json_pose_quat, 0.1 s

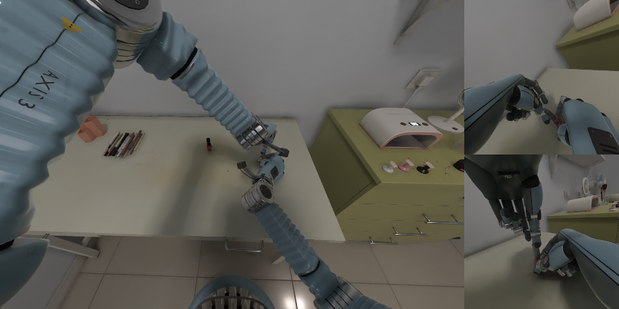R 573 -115 23, 66 39 -64, 57 -82 9, 0, tips 18 73 128, 16 108 127, 6 65 80, -10 64 58, -22 63 51. L 579 -114 91, -1 -1 -100, -91 41 0, 29, tips 16 -64 127, 26 -109 127, 7 -110 127, -10 -63 71, -20 -60 62. Camera 153 2 511, 67 2 -74, 3 -100 0
{"right": {"position": [0.573, -0.115, 0.023], "rotation": [0.087, -0.859, -0.289, -0.413], "gripper": 0.000, "thumb": [0.018, 0.073, 0.128], "index": [0.016, 0.108, 0.127], "middle": [0.006, 0.065, 0.080], "ring": [-0.010, 0.064, 0.058], "little": [-0.022, 0.063, 0.051]}, "left": {"position": [0.579, -0.114, 0.091], "rotation": [0.006, 0.544, -0.839, 0.002], "gripper": 0.029, "thumb": [0.016, -0.064, 0.127], "index": [0.026, -0.109, 0.127], "middle": [0.007, -0.110, 0.127], "ring": [-0.010, -0.063, 0.071], "little": [-0.020, -0.060, 0.062]}}

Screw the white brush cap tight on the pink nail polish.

{"right": {"position": [0.573, -0.115, 0.022], "gripper": 0.001, "thumb": [0.017, 0.090, 0.121], "index": [0.020, 0.087, 0.122], "middle": [0.007, 0.064, 0.075], "little": [-0.021, 0.063, 0.050]}, "left": {"position": [0.581, -0.114, 0.090], "rotation": [0.001, 0.724, -0.690, 0.001], "gripper": 0.028, "thumb": [0.016, -0.065, 0.127], "index": [0.025, -0.109, 0.127], "middle": [0.006, -0.109, 0.127], "ring": [-0.009, -0.063, 0.071], "little": [-0.020, -0.061, 0.062]}}
